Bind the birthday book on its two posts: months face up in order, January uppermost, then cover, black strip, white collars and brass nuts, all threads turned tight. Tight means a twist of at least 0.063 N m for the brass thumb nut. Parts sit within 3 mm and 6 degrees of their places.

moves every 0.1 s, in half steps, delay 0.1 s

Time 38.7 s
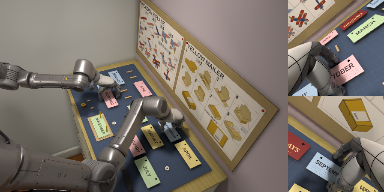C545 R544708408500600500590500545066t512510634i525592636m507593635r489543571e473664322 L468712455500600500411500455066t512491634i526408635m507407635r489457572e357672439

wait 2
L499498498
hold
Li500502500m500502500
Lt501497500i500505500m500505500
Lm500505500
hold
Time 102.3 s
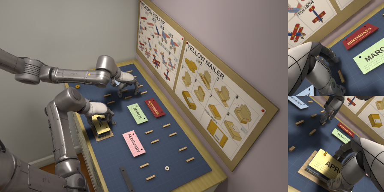C545 R462708410500600500589500545055t513516634i526587636m507587635r489544570e454676314 L492706459500600500411500455066t512490634i526408636m507407636r489456571e381664442

R499510498
R499502498
R499500498t500501500
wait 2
Rm500499500
Rt500501500m500500501
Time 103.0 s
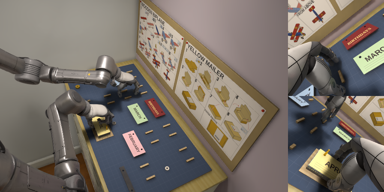C545 R462709410500600500589500545055t513515634i526587636m507587635r489544570e454676313 L492706459500600500411500455066t512490634i526408636m507407636r489456571e381664442

Rt500499500i500501500m500501500
hold
Rt500498500i500502500m500501499
R499496498i500502500m500502500
R500488496t499495500i500504500m500504500
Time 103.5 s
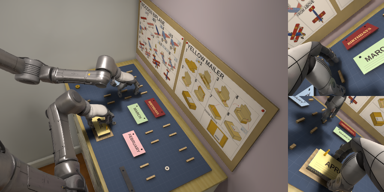C545 R462709410500600500589500545059t512514634i526589636m507589635r489544570e454676313 L492706459500600500411500455066t512490634i526408636m507407636r489456571e381664442

R505478493m500504500r500500501 L500498496
R521468480e524492490 L503496487
R541464466 L510494475
R561468452 L519494457
R571478442 L528494441
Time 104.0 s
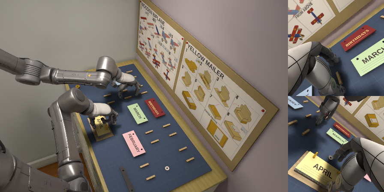C545 R470702404500600500589500545066t512510634i526592636m507592635r489544571e459674308 L494706454500600500410500455066t512490634i526408636m507407636r489456571e384665440

R578488436e545484437 L536492424
R579494435e545480433 L540492415e545494473
R579500435e537480432 L536498421e542486486
R579504438e531478433 L528504435e536484495
R577508439e529476434 L518508455e527486500
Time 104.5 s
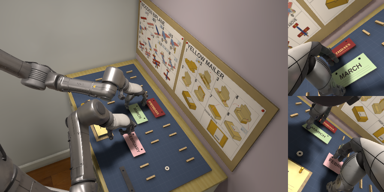C545 R493701386500600500589500546066t512510634i526592636m507592635r489544571e469670290 L505706433500600501411500455066t512490634i526408636m507407636r489456571e394664434

R573510441e526476436 L508512476e517490503
R565516447500502500500e520478445 L502508490e508494503
R555518454e513482455
R536516469e508488471
R518514482
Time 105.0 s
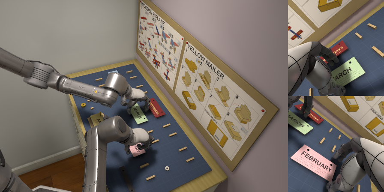C545 R508705375499600500589501545066t512510634i526592636m507592635r489544571e474664276 L506707431500600500411500455066t512490634i526408636m507407636r489456571e395662435

R505508493 L498498501
hold
R498498501
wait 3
L496498502
R496498502
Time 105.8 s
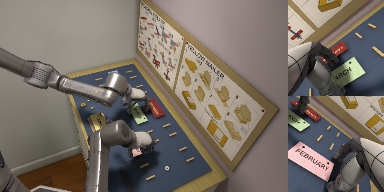C545 R509707375500600500589500545066t512510634i526592636m507592635r489544571e474664275 L506707432500600500410500455066t512490634i526408636m507407636r489456571e395662435

hold
hold
hold
L496508500
L496516500
L496518500
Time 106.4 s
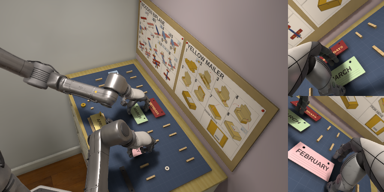C545 R509707375500600500589500545066t512510634i526592636m507592635r489544571e474664275 L505710432500600500411500455066t512490634i526408636m507407636r489456571e395663434

L498516501
L498512501500498500500
L498506501
hold
hold
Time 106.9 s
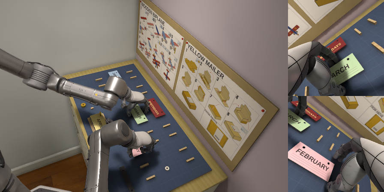C545 R509707375500600500589500545066t512510634i526592636m507592635r489544571e474664275 L505713432500600500411500455066t512490634i526408636m507407636r489456571e395663433

L497498499
hold
Li500502500m500502500
Lt501497500i500505500m500505500
hold
Li500504500m500504500
Lt501497500
Lt500498500m500502500
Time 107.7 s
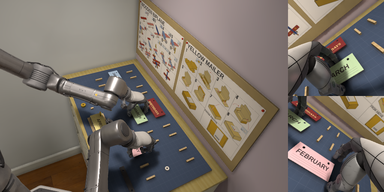C545 R509707375500600500589500545066t512510634i526592636m507592635r489544571e474664275 L505713432500600500411500455058t512487634i526414636m507413636r489456571e395664433

Lt500497499i500502499m500502499r500500498
Li500502500r500500497
L497496499t500497499i500503500m500503499r500500497
L494486501t500498500
L487472502
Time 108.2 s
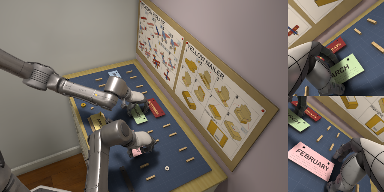C545 R509707375500600500589500545066t512510634i526592636m507592635r489544571e474664275 L505712432500600500411500455054t513485634i526415635m507415635r489456568e395664433

L464458505i500501500m500501500
L438450506t500499500
R496496500 L414454507r500500501e432512534
L398462511
L389472511
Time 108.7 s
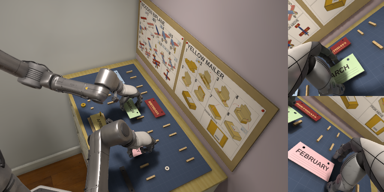C545 R509707375499600500589500545066t512510634i526592636m507592635r489544571e474664275 L491701433501600501411501455054t513486634i526416635m507415635r489456568e380666440

L387478512t500499500r500500501
L386486510
L388492509e401502521
L395498510
L409502510
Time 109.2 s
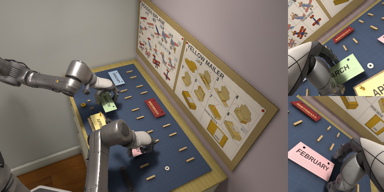C545 R509706375499600500589501545066t512510634i526592636m507592635r489544571e474664275 L462697436501600501411501455054t513486634i526416635m507415635r489456569e353668444

L434508506
L461512502
L482510500
L493504499
hold
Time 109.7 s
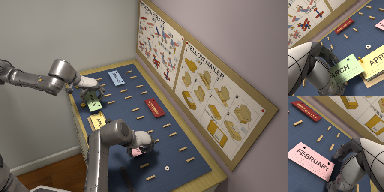C545 R509706375500600500589500545066t512510634i526592636m507592635r489544571e474664276 L450699437500600500411500455054t513486634i526416635m507415635r489456569e343668444

Lr500500501
L499498498500502500500
hold
L501498493500500500500
L504498485
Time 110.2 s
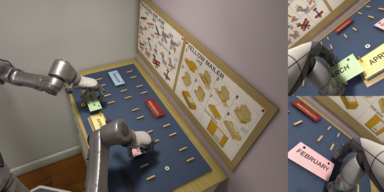C545 R509706375500600500589500545066t512510634i526592636m507592635r489544571e474664276 L450699436500600500411500455054t513486634i526416635m507415635r489456570e344668444

L510498470
L519498453
L526498436500498500500
L532498421498498501500e554522460
L534500420e554518460
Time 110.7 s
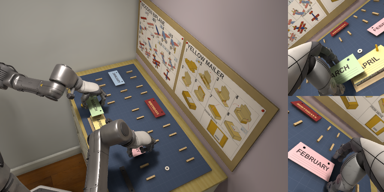C545 R509706375500600500589500545066t512510634i526592636m507592635r489544571e474664276 L455699425500600500411500454054t513486634i526416635m507415635r489456570e353673437

L529502429e547516461
L522502446499498498500e533512468
L513504464e521508478
L504506480
L499506494
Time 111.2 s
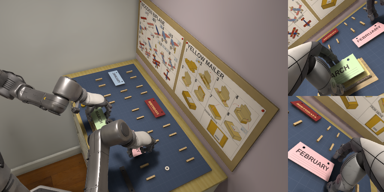C545 R509706375500600500589500545066t512510634i526592636m507592635r489544571e474664276 L462700410500600499412500453054t513486634i526416635m507415635r489456570e361676429

L497508499
L498510501
L498508501
hold
hold
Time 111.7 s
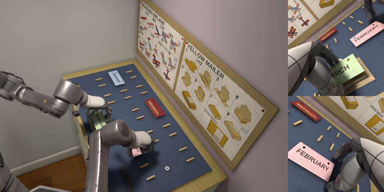C545 R509706375500600500589500545066t512510634i526592636m507592635r489544571e474664276 L462702410500600499412500453054t513486634i526416635m507415635r489456570e360676429

L497498499
hold
L497502499
L498508501498500501500
L498516501
L498524501
L497522499
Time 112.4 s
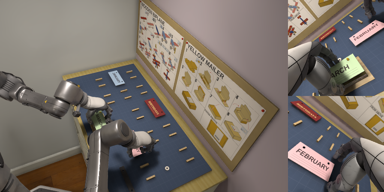C545 R509706375500600500589500545066t512510634i526592636m507592635r489544571e474664276 L462705410499600498412499453054t513486634i526416635m507415635r489456570e359676428

L497514499
L497506499
hold
L497500499
hold
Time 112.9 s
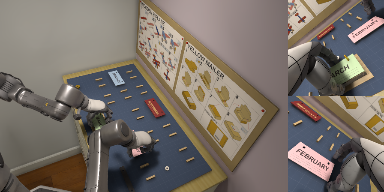C545 R509706375500600500589500545066t512510634i526592636m507592635r489544571e474664276 L462708410500600498412499453054t513486634i526416635m507415635r489456570e358677428

hold
R495498507 L497498499500502500500t500499500
R490496516 Lt500501500i500501500m500501500
R482496531 Li500499500m500499500
R477496543 Lt500501500
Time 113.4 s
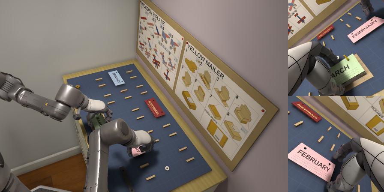C545 R507706378499600500589501545066t512510634i526592636m507592635r489544571e473665279 L462708410499600498411499454055t512487634i526415635m507415635r489456570e358676428

R475498548 Lt500501500i500498500m500498500
R476500546 L498496501t500502500i500498500m500498500
R481504534 L498488505t499505500i500494500m500494500
R488506520e502502517 L500478513t499503500i500494500
R494506505 L503470537r500500501
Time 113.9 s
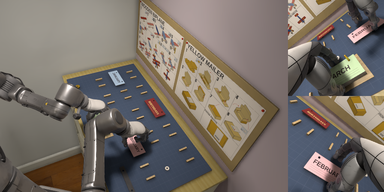C545 R502707388500600500589501545066t512510634i526592636m507592635r489544571e472668289 L462707411500600498411499454064t512490634i526411635m507410635r489456570e359676429

L508468561
L511474584
L512482599e500468563
L512488608
L511492606502500499500
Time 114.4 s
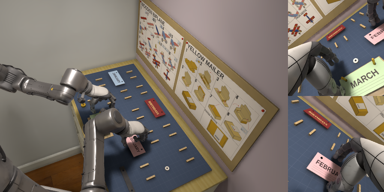C545 R502708388500600500589500545066t512510634i526592636m507592635r489544571e472668289 L465701431499600498411498454067t512491634i526408635m507408635r489456571e359669443

L513496606
L514500603
L513502606t500499500
L513504606
L513506606502502499500e506464544
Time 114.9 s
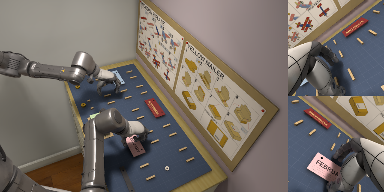C545 R502708388500600500589500545066t512510634i526592636m507592635r489544571e472668289 L468701460499600499411499454066t512491634i526408635m507408635r489456571e358661454

L512508604e512464541
L512510604e514468533
L513512601e521470528
R499498498 L513514592e524474521
L508514579504500498500e524478517
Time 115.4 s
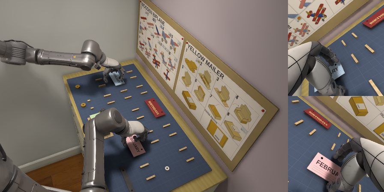C545 R502708388500600500589500545066t512510634i526592636m507592635r489544571e472668289 L472705490499600499410499455066t512490634i526408635m507408635r489456571e363652464

L505514554
L502512530
L501508511
hold
hold
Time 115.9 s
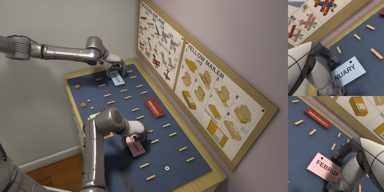C545 R502708388500600500589500545066t512510634i526592636m507592635r489544571e472668289 L473708499500600500410500456066t512490634i526408635m507408635r489456571e365650465

hold
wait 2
R501498497
L502498495
R500498496
hold
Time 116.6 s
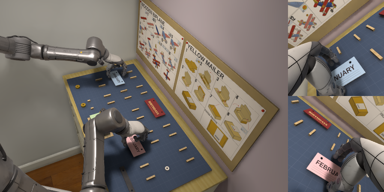C545 R502708388500600500589500545066t512510634i526592636m507592635r489544571e472668288 L473708498500600500410500455066t512490634i526408635m507408635r489456571e365651465

hold
R499500498
R499504498
R499512498
R499516498502500499500
R499518498
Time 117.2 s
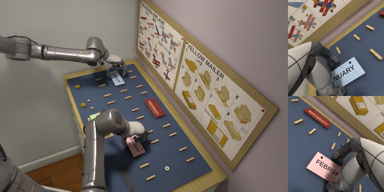C545 R502709388500600500589500545066t512510634i526592636m507592635r489544571e472668288 L473708498500600500410500455066t512490634i526408635m507408635r489456571e365651465

R499516498
R499510498
R497504499
hold
R499500498
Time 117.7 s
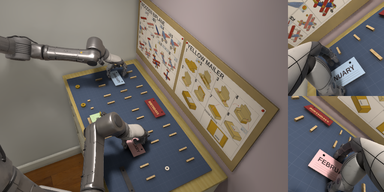C545 R502713388500600500589500545066t512510634i526592636m507592635r489544571e471669288 L473708498500600500410500455066t512490634i526408635m507408635r489456571e365651465

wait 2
Rt501503500i500498500m500497501
Rt501505500i500496500m500495501
Rm500495500
Rt500501500i500500499m500499500
Rt500503500i500499500m500498500r500500498
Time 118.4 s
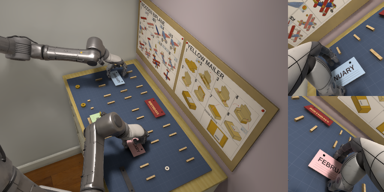C545 R502713388500600500589500545059t513514634i526589635m507589636r489544571e471669288 L473708498500600500410500455066t512490634i526408635m507408635r489456571e365651465

Rt500503500i500499500m500498500r500500497
R497494499t500503500i500498500r500500497
R496484500t500499500r500500502
R487472505
R473460513
R457452522e501502533
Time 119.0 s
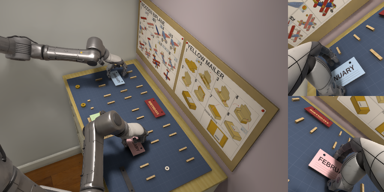C545 R500709389500600500590500545056t513515634i526587635m507587636r489544571e470669290 L474708498500600500410500455066t512490634i526408635m507408635r489456571e365651465

R442450531e496504545
R435458535e489508550
R440470532
R452484524
R467498514 L499496498
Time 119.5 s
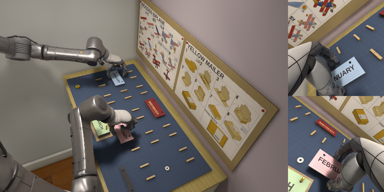C545 R486699397500600501589499545056t513515634i526587635m507587636r489544571e467671300 L473708498500600500410500455066t512490634i526408635m507408635r489456571e365651465

R483506506
hold
hold
hold
R498498496
R496498497 L498498496
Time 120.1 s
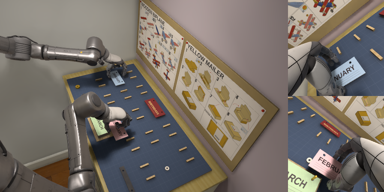C545 R483699399500600500589500545056t513515634i526587635m507587636r489544571e466672302 L473708498500600500410500455066t512490634i526408635m507408635r489456571e365651465

R488498504 L498506496
R477498512 L499514498
R455498522 L499518498
R436498532e475508544 L499516498
R426500540e470508551 L498512496
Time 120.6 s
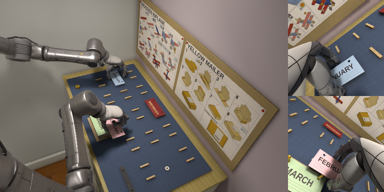C545 R476699403500600500590500545056t513515634i526587635m507587636r489544571e461673307 L473711498500600500410500456066t512490634i526408635m507408635r489456571e366652464

R429502538e467506550 L496506497
R446504527 L499502498
R467506514
R487506505
R497506499
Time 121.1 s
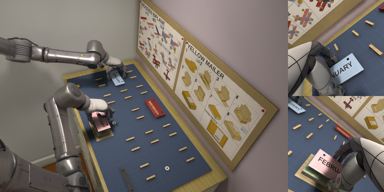C545 R462701410500600500590500545056t513515634i526587635m507587636r489544571e455675315 L473713498500600500410500455066t512490634i526408635m507408635r489456571e366652463

R501508497
R498510496
hold
hold
hold
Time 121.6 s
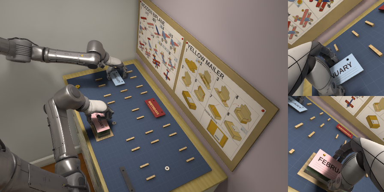C545 R461703410500600500589500545056t513515634i526587635m507587636r489544571e455675314 L473713498500600500410500455066t512490634i526408635m507408635r489456571e366652463

R501504497
R501512497
R501518497
R499520498
R499516498
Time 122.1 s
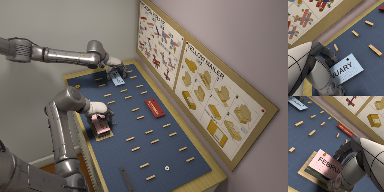C545 R462706410500600500589500545056t513515634i526587635m507587636r489544571e454676314 L473713498500600500410500455066t512490634i526408635m507408635r489456571e366652463

R499508498
hold
R501500497
hold
hold
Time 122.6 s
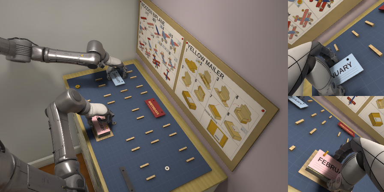C545 R462708410500600500589500545056t513514634i526587635m507587636r489544571e454676313 L473713498500600500410500455066t512490634i526408635m507408635r489456571e366652463

Rt500498500i500502500m500502500 Lt500498500i500502500m500502500
Rt499494500i500505500m500505500 Lt501495500i500505500m500505500
Rt499495500
Lt500496500i500501500m500501500
Lt500496500i500501500m500501500r500500498
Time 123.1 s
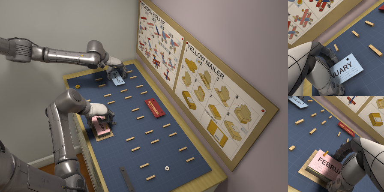C545 R462708410500600500589500545066t512510634i526592635m507592636r489544571e454676313 L473713498500600500410500455057t513485634i526412635m507413635r489456571e366652463

Lt500501500r500500501
Lt500498500i499503500m500502500r500500499
Lr500500498
R499496498 L498496496t500497500m500502500r500500497
R502488499 L497488495t500497500i500502500m500502500r500499497
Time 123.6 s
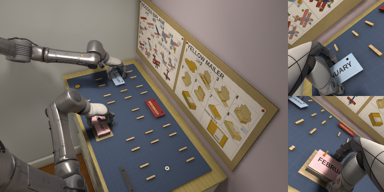C545 R462708411500600500589500545066t512509634i526592635m507592636r489544571e454676313 L473713498500600500410500455055t513485634i525414635m507414635r489456569e366652463

R510478502 L498480492
R530470512e528486520 L497470481t500498500i500501500m500501500
R552466523 L494464465r500500501
R573472533 L491462446t500499500r500501501
R585480540 L490464431r500501502
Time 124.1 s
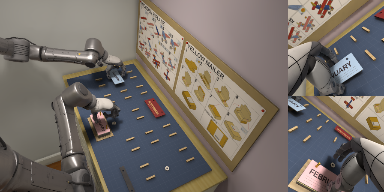C545 R472701416500600500589500545066t512509634i526592635m507592636r489544571e460672318 L472705492500600500410500455054t513485634i525414636m507414635r489456568e362653463

R590488542e548464537 L491466420
R593494543e549462536 L488474414t500499500
R595498542e543462537 L487478412
R593502543e538462539 L487484412
R593506543e534460541 L489486411r500500501
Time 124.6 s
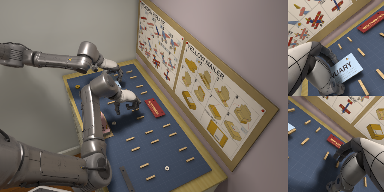C545 R496700428499600500589501545066t512509634i526592635m507592636r489544571e471662328 L469699470500600501411501455055t513485634i525414636m507414635r489456569e358658458

R593510543e531460545 L488488410498500501500t500499500
R593512543e527458549 L487490412
R590514542e523454554 L486494411
R583514536 L487496412
R568516528 L489498416
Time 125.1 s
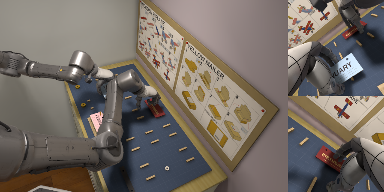C545 R520704440499600499589501545066t512509634i526592635m507592636r489544571e478651342 L466697447500600500411500455055t513485634i525414636m507414635r489456570e358665450

R547516519 L490502427
R528514511 L493504441
R513508503 L495508458
L495510476
L496506488
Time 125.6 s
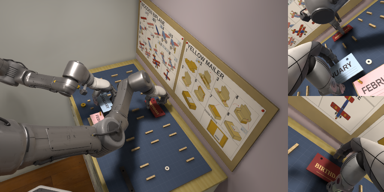C545 R528707444500600500589500545066t512509634i526592635m507592636r489544571e477647347 L465699434500600500411500455055t513485634i525414636m507414635r489456570e358669443

hold
L501498497
hold
hold
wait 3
R498498496
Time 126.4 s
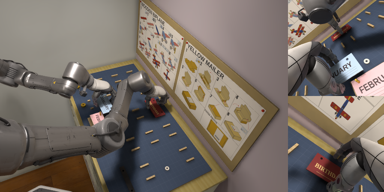C545 R528707444500600500589500545066t512509634i526592635m507592636r489544571e477647347 L465699433500600500411500455055t513485634i525414636m507414635r489456570e358669442

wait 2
R498506496 L497498486
R498514496 L495498469
R498518496 L493498445e510510479
R498516496 L490500427503500501500e512516470
R500512496 L488502414503502501500e513520460
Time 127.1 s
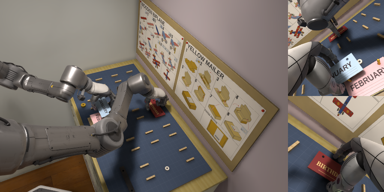C545 R527712444500600500589500545066t512509634i526592635m507592636r489544571e476648348 L463699421500600501411500455055t513485634i525414636m507414635r489456570e360672438

R500508496 L489502416e512520458
L491506437
L495508460
L497508481
L499506494
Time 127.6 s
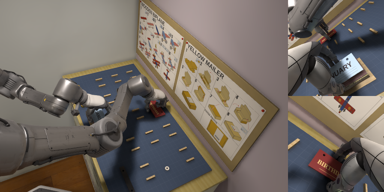C545 R528712443500600500589500545066t512509634i526592635m507592636r489544571e476648348 L462701410500600501410500456055t513485634i525414636m507414635r489456570e361675430

L497508499
L497510499
hold
hold
hold
